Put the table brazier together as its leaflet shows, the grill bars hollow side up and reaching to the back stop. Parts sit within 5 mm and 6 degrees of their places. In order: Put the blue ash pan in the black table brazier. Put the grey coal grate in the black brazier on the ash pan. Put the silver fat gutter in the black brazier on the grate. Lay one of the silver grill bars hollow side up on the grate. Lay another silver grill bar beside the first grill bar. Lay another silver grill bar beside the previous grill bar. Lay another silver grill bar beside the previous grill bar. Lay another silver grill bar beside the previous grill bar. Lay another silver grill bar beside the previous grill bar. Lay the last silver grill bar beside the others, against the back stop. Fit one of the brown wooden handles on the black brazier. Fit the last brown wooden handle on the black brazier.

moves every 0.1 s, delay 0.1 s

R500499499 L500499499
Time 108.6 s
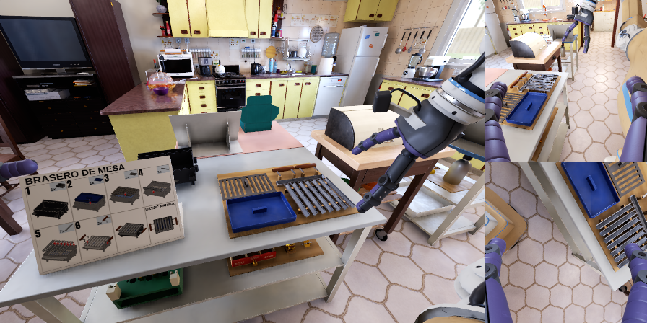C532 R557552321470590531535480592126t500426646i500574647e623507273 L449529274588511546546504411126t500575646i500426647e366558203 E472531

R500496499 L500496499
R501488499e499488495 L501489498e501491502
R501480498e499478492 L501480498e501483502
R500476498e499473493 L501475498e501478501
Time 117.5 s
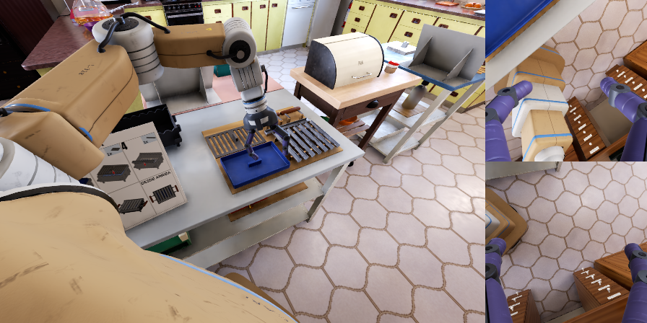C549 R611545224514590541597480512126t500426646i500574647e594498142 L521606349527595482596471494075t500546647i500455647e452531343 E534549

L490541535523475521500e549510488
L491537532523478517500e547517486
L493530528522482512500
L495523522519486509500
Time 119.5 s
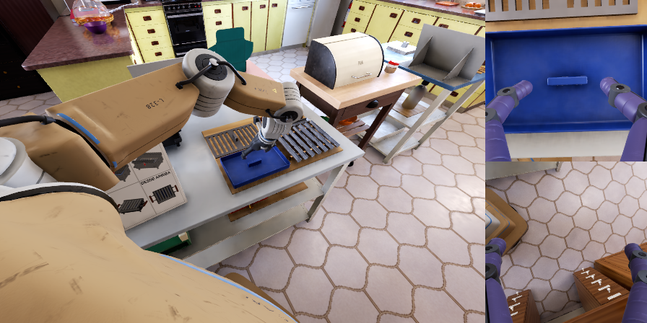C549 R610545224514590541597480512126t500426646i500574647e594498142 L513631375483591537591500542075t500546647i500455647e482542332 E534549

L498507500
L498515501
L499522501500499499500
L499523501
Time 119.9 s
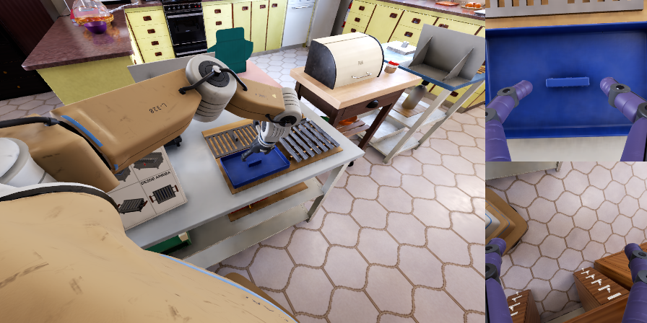C549 R610545224514590541597480512126t500426646i500574647e594498142 L513636375483591537591500542075t500546647i500455647e483544332 E534549

L499521501
L498516500
L498512499
L498508500
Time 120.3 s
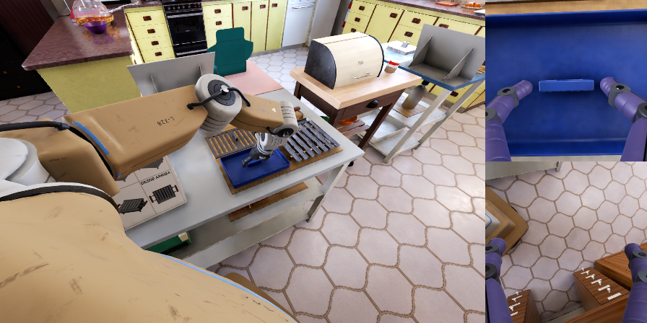C549 R610545224514590541597480512126t500426646i500574647e594498142 L513645375483591537590500543075t500546647i500455647e485552329 E534549

hold
hold
hold
Lt500490500i500512500
hold
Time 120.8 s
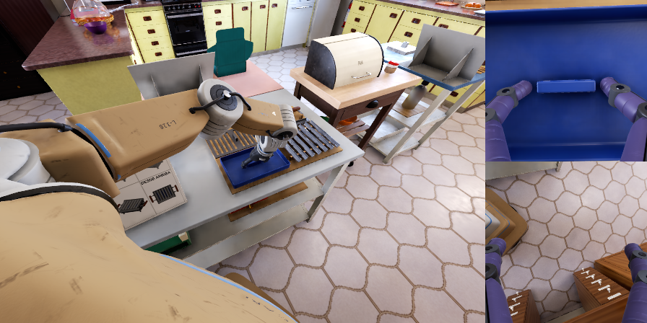C549 R610545224514590541597480512126t500426646i500574647e594498142 L513646376483591537590500543075t500546647i500454647e485553329 E534549

L499500499t500489500i500512500
Lt500495499i500507499
L498501499500500500500t500484496i500523495
Lt500474492i500538487
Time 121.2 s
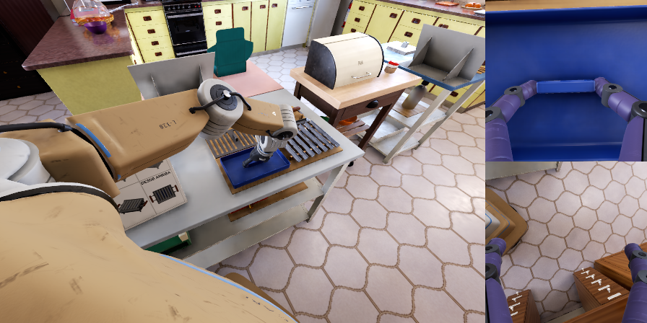C549 R610545224514590541597480512126t500426646i500574647e594498142 L513646376483591537590500543057t500537647i500463647e485553329 E534549

L498500499t500471490i500542484
Lt500469490i500544483
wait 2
L498492499
L497482499
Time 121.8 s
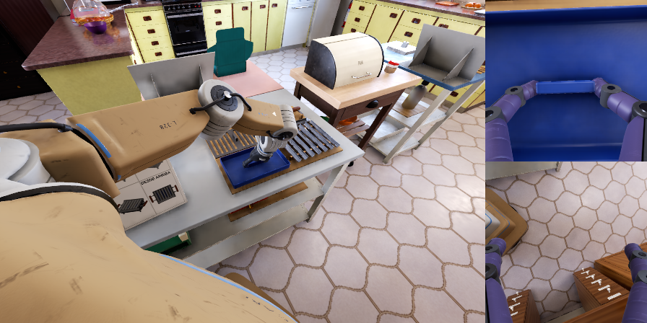C549 R610545224514590541597480512126t500426646i500574647e594498142 L513646376483591537590500543053t500535646i500465646e486553328 E534549

L494470503
L488461505
L476461512
L464465519500499500500
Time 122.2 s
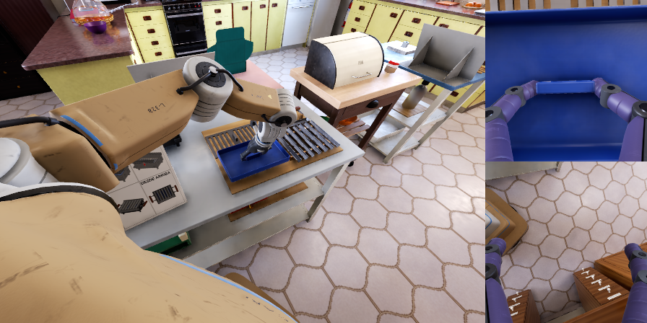C549 R610545224514590541597480512126t500426646i500574647e594498141 L510634377483591537591500542053t500535646i500465646e481545333 E534549

L456469522
L454470523
L453469523
L453470522500499500500
